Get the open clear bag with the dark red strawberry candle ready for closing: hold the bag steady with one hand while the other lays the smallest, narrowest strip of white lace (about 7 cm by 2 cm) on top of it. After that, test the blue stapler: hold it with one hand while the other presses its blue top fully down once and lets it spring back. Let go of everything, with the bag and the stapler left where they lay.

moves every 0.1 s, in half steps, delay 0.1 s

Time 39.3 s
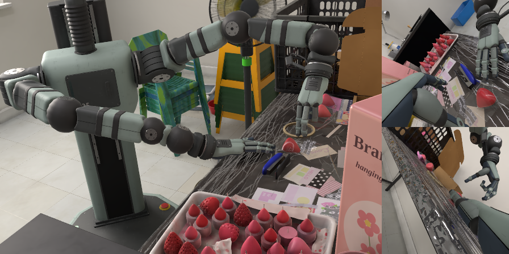C527 R523651480545589511589455503023t547587562i522617585m504629585r485622582e411602481 L559618471500600500547500588081t513509604i519414605m505415606r491466555e525571537

R496492502 L491498500500494500500t500493501i500501500m500503500
R494480501 L486498498499480503500t500489501i500505500m500508500
R487470500 L480496496500468504500t500486501i500507500m500511500
R477466498 L480496496499462503500t500488500i501506499m500512500
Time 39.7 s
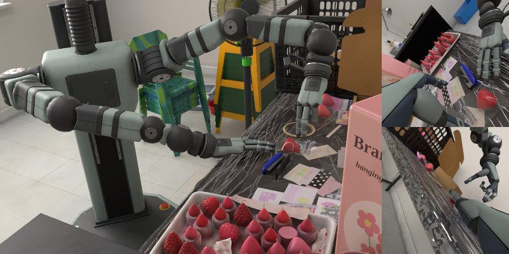C527 R522648480545589511589455503024t547587562i522618585m504629585r485622582e409600480 L558618471499600500539501592072t513502604i519420607m505416605r491466555e520563534

R459466493 L481496498497462504500t500495500m500510500
R435468490 L483496497497462504500t500496500i500504499m500505500
R417468485 L483498497499464503500i500502499m500503500
R405466484 L483496497499464503500i500499500m500501500
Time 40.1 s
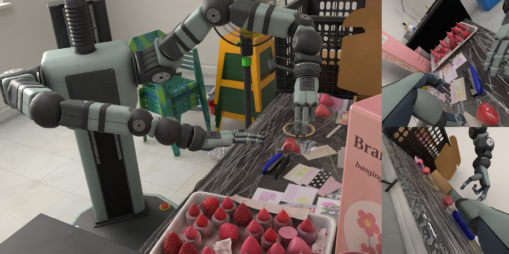C527 R512642478545589511589455503024t547587562i522618585m504629585r485622582e397593472 L554618470496600498511503599056t513494604i520426606m505427605r491466555e508552530

R400468482e407474461 L483496497499464503500t500494500i500501500m500503500r500500499
R397470481e404480467 L483498497499462503500t499500500i500502500m500501500r500501500
R398474479 L482498495498462505500
R400480473 L482498495498464505500i500502500
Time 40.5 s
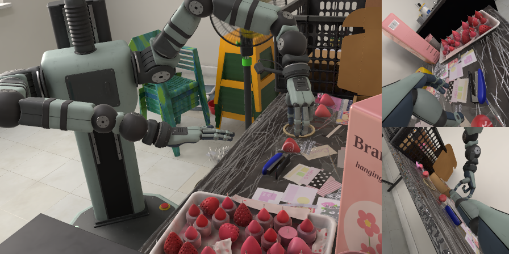C527 R493636475545589511589454503024t547587562i522618585m504629585r485622582e381588465 L551618469495600496487503599051t513491604i520426605m505429605r491466555e500547528

R400488469 L483498497499464503500t500501500
R398496465 L483498497499464503500r500499500
R416498470e424504499 L482496495497464504500
R457500485 L482496495497464504500
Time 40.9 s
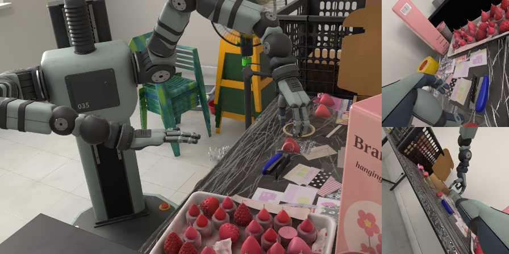C527 R472633468545589511589454503024t547587562i522618584m504629585r485622582e360585463 L548618468493600494461503592052t512493604i520428605m505429605r491467555e490543525

L485498496500464504500
L485500496500464504500
L482498495499462503500
L480496496499462503500
